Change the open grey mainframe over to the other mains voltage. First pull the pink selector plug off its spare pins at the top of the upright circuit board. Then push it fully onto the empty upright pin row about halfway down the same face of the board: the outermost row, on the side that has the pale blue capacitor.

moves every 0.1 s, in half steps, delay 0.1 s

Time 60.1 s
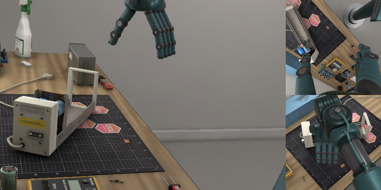C518 R504552520500600500589500455126t500424645i535574647m512574647r488574647l465574647

hold
Ri500503499l500503499
Ri500511495l500511495
Ri500517491l500517491
Ri500521487l500521487
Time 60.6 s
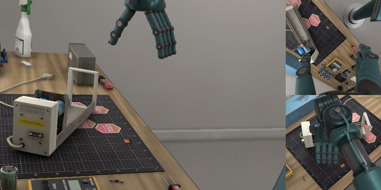C518 R504552520500600500589500455126t500424645i535577645m512574647r488574647l465577645

Ri500517489l500517489
Ri500511492l500511492
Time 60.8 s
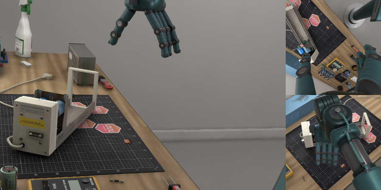C518 R504552520500600500589500455126t500424645i535589639m512574647r488574647l465589639

Ri500507494l500507494
hold
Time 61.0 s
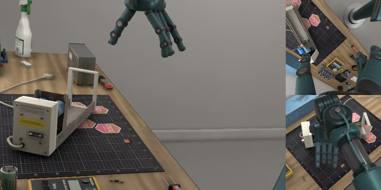C518 R504552520500600500589500455126t500424644i535599633m512574647r488574647l465599633

hold
R494506506499506498500t500504500m500496500r500496500
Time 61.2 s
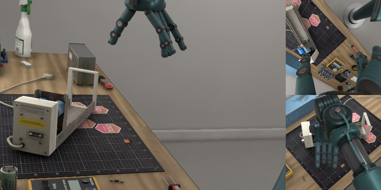C518 R504552520500600500589500455126t500424644i535601630m512574647r488574647l465601630

R486514516500516496500t500507500m500493500r500493500
R473528529498530494500t500510500m500490500r500490500
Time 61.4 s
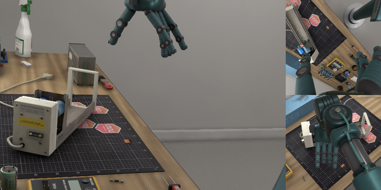C518 R503552520500600500589500454126t500425645i535602629m512573647r488573647l465602629

R465540539497542495500t500510500m500490500r500490500
R461548546493550500500t500510499m500490499r500490499
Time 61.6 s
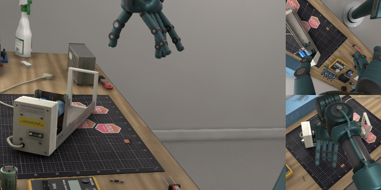C518 R501554522502600499585498447118t500430645i535602629m512566647r488566647l465602629

R461544544488552508500t500508499m500490499r500490499
R466538540482550513500t500507500m500489500r500489500
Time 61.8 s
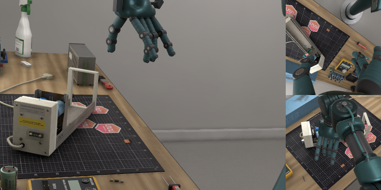C518 R497559527503600497575496433106t500436645i535602629m512560647r488560647l465602629

R470534535477548517500t500506499m500489500r500489500
R475532532473546517500t500507499m500489500r500489500
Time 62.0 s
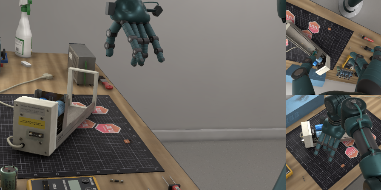C518 R494563530498600492562495422096t500440645i535602629m512553646r488553646l465602629

R478530528469544518500t500508499m500489500r500489500
R479526527466542514500t500509500m500489500r500489500
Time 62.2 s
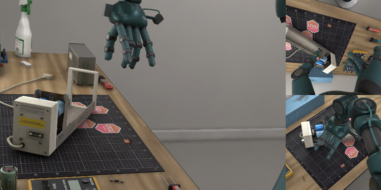C518 R491566533490598485550492414086t500443645i535602629m512547647r488547647l465602629

R479524527463540512500t500510500m500488500r500488500
R480526525460538509500t500511500m500488500r500488500
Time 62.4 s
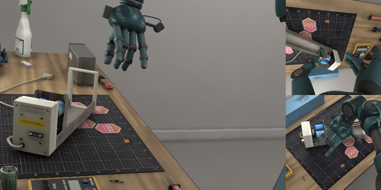C518 R489569536482595476538484409076t500447644i535602629m512540647r488540647l465602629

R480524525458538505500t500511500m500488500r500488500
R480524525459538502500t500510500m500488500r500488500
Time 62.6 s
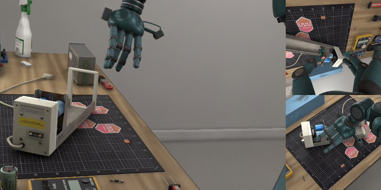C518 R487571538476591467526473407064t500451645i535602629m512533647r488533647l465602629

R480524525458536501500t500510500m500488500r500488500
R481524522457534499500t500511500m500488500r500488500
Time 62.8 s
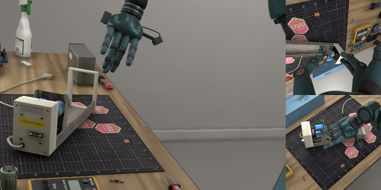C518 R484573540470586458514460409051t500457645i535602629m512526647r488526647l465602629

R481528522455532496500t500512500m500488500r500488500
R480526520455532496500t500512500m500495500r500495500
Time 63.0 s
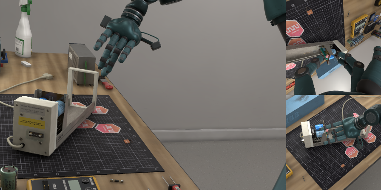C518 R482575542465579450504448415040t500462645i535602629m512519647r488519647l465602629

R478526521454530494500t500512500m500495500r500495500
R478524521452530492500t500513500m500497500r500497500
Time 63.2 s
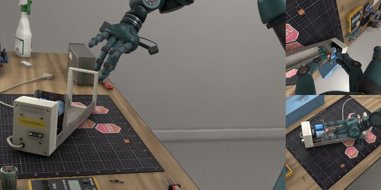C518 R480578544461572442494435424028t500468645i535602629m512514647r488514647l465602629

R478526521454530491500t500513500
R479526518454528491500t500513500
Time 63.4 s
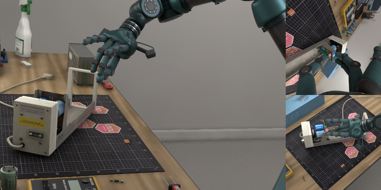C518 R478580546456563436485425436020t500474645i535602629m512512647r488512647l465602629

R477528517453528490500t500505498i500499501m500496498r500496498l500499501
R477528517452528488500t500514494i500497503m500488495r500488495l500497503
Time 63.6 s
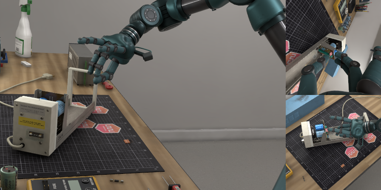C518 R476582548451554432477417450013t500480645i535602629m512511647r488511647l465602629

R476526515452528488500t500503500i500501500m500501500r500501500l500501500
R475526513453526490500t500502500i500501500m500501501r500501501l500501500
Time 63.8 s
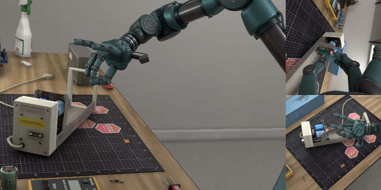C518 R474585549447545428469411467004t500484643i535602630m512507645r488507645l465602630

R475526513453526490500t500509497i500497503m500496498r500496498l500497503
R476524511453526490500t500499501i500500499m500503501r500503501l500500499
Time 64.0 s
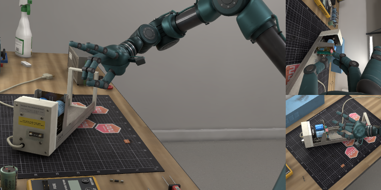C518 R471587551442536427463408484002t500487643i535603629m512507645r488507645l465603629

R477524508454526487500t500500501i500501499m500501501r500501501l500501499
R477524505454528487500t500497502m500506502r500506502
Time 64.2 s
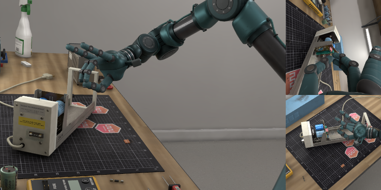C518 R469589552437527427459409502000t500490642i535600631m512505644r488505644l465600631

R477524505455528488500i500504496l500504496
R475524502453530490500t500499501i500503497l500503497
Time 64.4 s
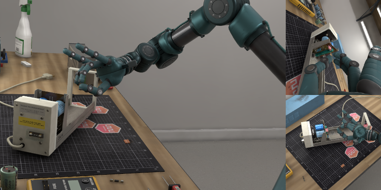C518 R466591552431519430456413520002t500488643i535600631m512508646r488508646l465600631

R476522499454530491500
R476520496454532491500i500502498l500502498
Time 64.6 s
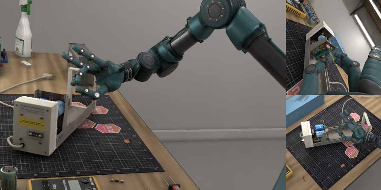C518 R464593553425511434455419537005t500488644i535601631m512510646r488510646l465601631

R478518495457532492500
R480516491460530492500i500503497l500503497
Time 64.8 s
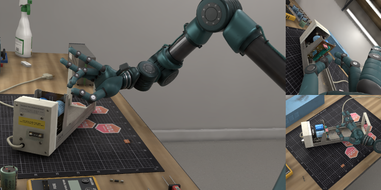C518 R461595553419504441458427554005t500487644i535600631m512511646r488511646l465600631

R482512490465526496500
R486508492472522497500i500503498l500503498
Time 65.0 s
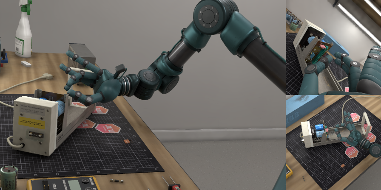C518 R459597552414499450462437568005t500487644i535600632m512511646r488511646l465600632

R489506493480516498500
R494504494487510499500
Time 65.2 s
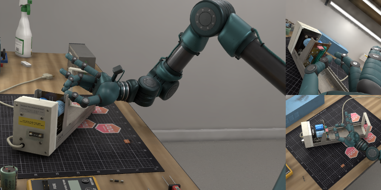C518 R458598552410495457467445576005t500487644i535600631m512511646r488511646l465600631

hold
hold
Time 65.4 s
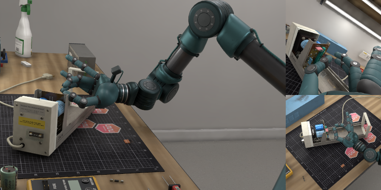C518 R457598551408493461469449580005t500487644i535602630m512511646r488511646l465602630

hold
R502502489
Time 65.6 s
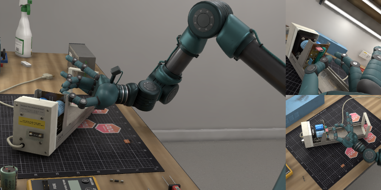C518 R457598551408493461470450581005t500487644i535602629m512511646r488511646l465602629

R506504475
R506506465
